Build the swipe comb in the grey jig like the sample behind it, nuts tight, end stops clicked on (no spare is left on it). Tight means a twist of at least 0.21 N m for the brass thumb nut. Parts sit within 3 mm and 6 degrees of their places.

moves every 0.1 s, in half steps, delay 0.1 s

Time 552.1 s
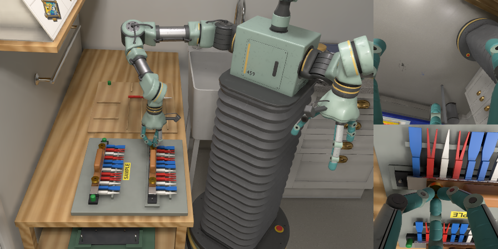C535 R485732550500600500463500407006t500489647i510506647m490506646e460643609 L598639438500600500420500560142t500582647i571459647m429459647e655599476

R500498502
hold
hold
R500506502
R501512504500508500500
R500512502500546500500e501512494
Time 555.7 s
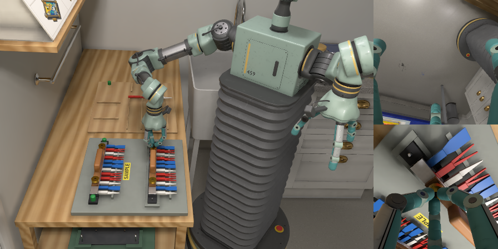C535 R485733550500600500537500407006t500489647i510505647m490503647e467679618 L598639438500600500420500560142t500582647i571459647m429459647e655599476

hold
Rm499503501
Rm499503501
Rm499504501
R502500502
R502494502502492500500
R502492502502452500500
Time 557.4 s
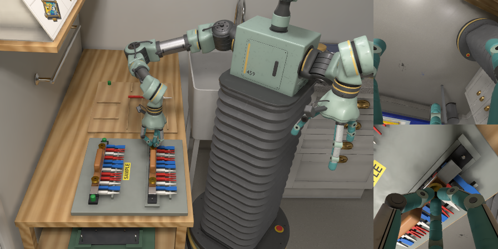C535 R485732550500600501593500537006t500489647i510506646m490506646e463667617 L598639438500600500420500560142t500582647i571459647m429459647e655599476

R500498502500332498500
R500498502500332500500
R500498502500332500500
R500496502500334500500
R500496502500334498500
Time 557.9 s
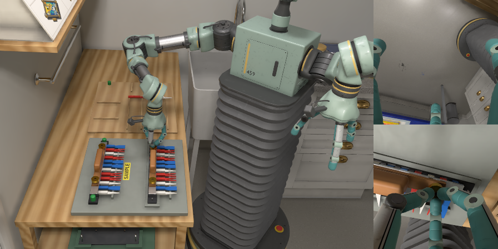C535 R485732550500600501510499599006t500489647i510506646m490506646e461660615 L598639438500600500420500560142t500582647i571459647m429459647e655599476

R502496502500334498500
R500498502500334498500
R502498502500334500500
R500498502500332500500
R502498502500332500500e497462482
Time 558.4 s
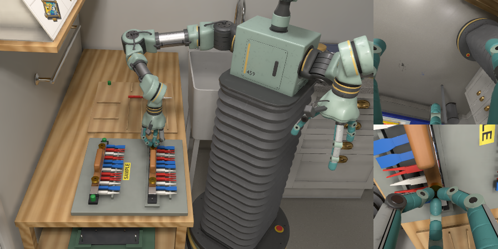C535 R485732550500600501417500555006t500489647i510506646m490506646e460653613 L598639438500600500420500560142t500582647i571459647m429459647e655599476

R500498502500332498500
R500498502500334498500
R500496502500334498500
R500496502500334500500
R500496502500342500500
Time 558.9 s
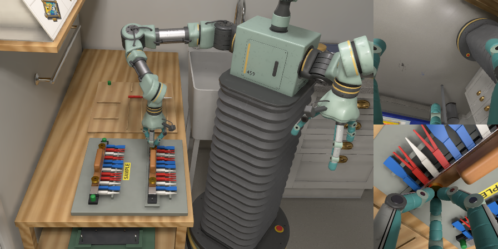C535 R485732550500600500412500452006t500489647i510506646m490506646e460647611 L598639438500600500420500560142t500582647i571459647m429459647e655599476

R502498502500382500500
R502498502500428500500
hold
hold
hold
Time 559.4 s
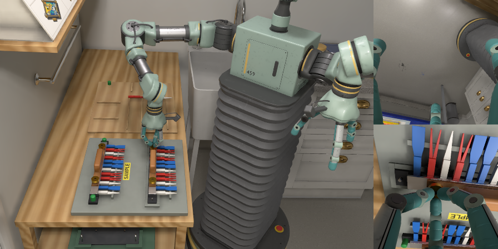C535 R485732550500600500467500406006t500489647i510506646m490506646e460642609 L598639438500600500420500560142t500582647i571459647m429459647e655599476

hold
R500504502
R500510502500508500500
R500510502500546500500
R500506502500590500500
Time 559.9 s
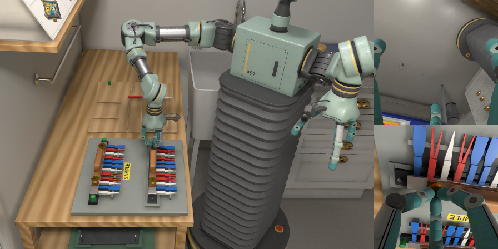C535 R485733550500600500467500406006t500489646i510506646m491506646e460643609 L598639438500600500420500560142t500582647i571459647m429459647e655599476

R500506502500626500500
R500506502500644500500
R500506502500652502500
R500506502500656502500i500500501
R500506502500656502500
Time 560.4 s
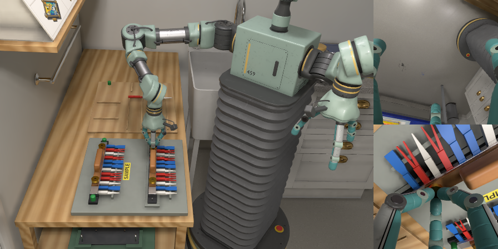C535 R485733550500600501409500458006t500489646i510505646m491506646e460647610 L598639438500600500420500560142t500582647i571459647m429459647e655599476

R500506502500658500500
R501506504500658500500
R501506504500658500500t500499501
R501506504500656502500m500500501
R501506504500656502500
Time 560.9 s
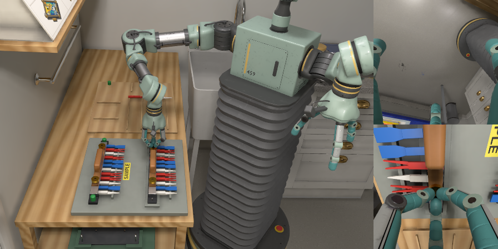C535 R485733550500600500417500555005t500490646i509505646m491506646e460654613 L598639438500600500420500560142t500582647i571459647m429459647e655599476

R501506504500656502500t500498501i501502501e505532505
R501506504500656500500m499499501
R501506504500656500500i501502501
R501506504500658500500
R501506504500658502500t500498501
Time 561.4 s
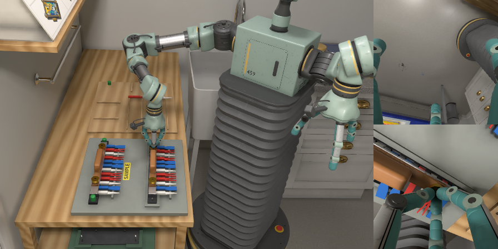C535 R485733550500600500502500600005t500490646i509505647m492506647e461659615 L598639438500600500420500560142t500582647i571459647m429459647e655599476

R501506504500658502500m498499501
R500506502500656502500t500498501i501503501
R500506502500656500500m497499501
R500506502500656500500
R500506502500658500500
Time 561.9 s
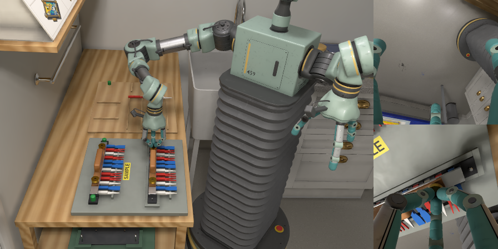C535 R485733550500600500586500551005t500489647i509505647m492506647e462666617 L599639438500600500420500560142t500582647i571459647m429459647e655599476

R500506502500658500500i502503501
R500506502500658500500m496499501
R501506504500656500500
R501506504500656500500t500497501
R501506504500656500500e514534500
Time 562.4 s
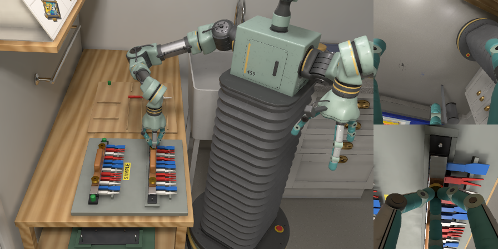C535 R485733550500600500589500454006t500489647i510506647m491505647e465673618 L598639438500600500420500560142t500582647i571459647m429459647e655599476

R501506504500650500500
R501506504500612500500m496500501
R501506504502568500500
Rm496501501
hold
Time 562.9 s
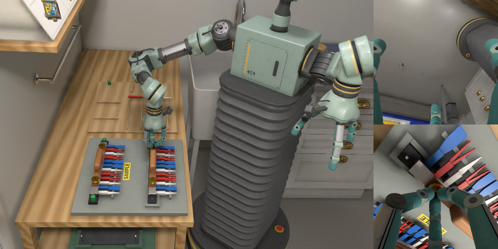C535 R485733550500600500533500405006t500489646i510506646m490505646e467678618 L598639438500600500420500560142t500582647i571459647m429459647e655599476

R501506504500504500500m497501501
hold
Rm498501501
R501504504
R501498504m499502501
R501492504500492500500
R500492502500452500500
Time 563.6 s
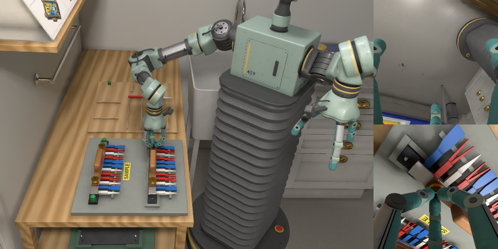C535 R485733550500600500530500405007t500489646i510506646m489505646e467679618 L598639438500600500420500560142t500582647i571459647m429459647e655599476

R502492502500406500500t500500501i501501501
R502494502500366500500t500502500i500499500m501500500
R502494502500346500500t500502499i499498499m502499500
R500496502500336500500
R500496502500334500500
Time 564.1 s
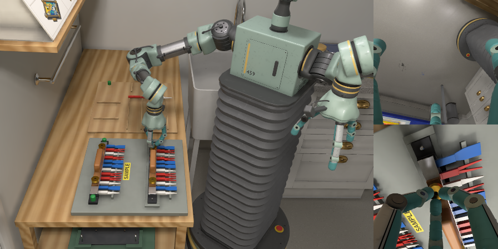C535 R485732550500600500576500435008t500488647i511507647m489506647e465674618 L598639438500600500420500560142t500582647i571459647m429459647e655599476

R500498502500334498500
R500498502500334498500
R500498502500334498500
R500498502500334500500
R500498502500334500500
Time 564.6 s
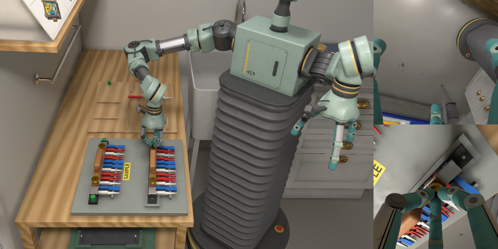C535 R485732550500600501593499537007t500489647i510506647m491506647e462666617 L598639438500600500420500560142t500582647i571459647m429459647e655599476

R502496502500332500500
R502496502500332500500
R500496502500332498500e493458483
R500498502500334498500
R500498502500334498500
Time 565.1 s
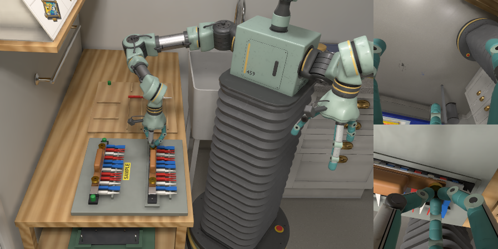C535 R485732550500600501510499600007t500489647i510506647m491506647e461659615 L598639438500600500420500560142t500582647i571459647m429459647e655599476

R500498502500334500500
R502498502500334500500
R502498502500334500500
R502496502500332498500
R500496502500332498500
